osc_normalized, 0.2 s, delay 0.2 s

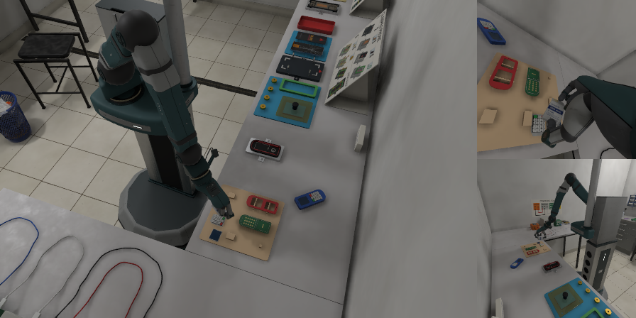R 265 460 860, -2 3 -100, 47 88 2, 29, tips 16 16 107, 16 77 108, 6 44 66. Base. Camera 750 716 1863, -56 -23 -80, -39 92 1

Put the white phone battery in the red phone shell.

[-0.003, -0.001, 0.001, 0.000, 0.000, 0.000, 0.71, 0.000, 0.000, 0.000, 0.000, 0.000, 0.000, 0.000, 0.000, 0.000, 0.190, 0.008, 0.139]
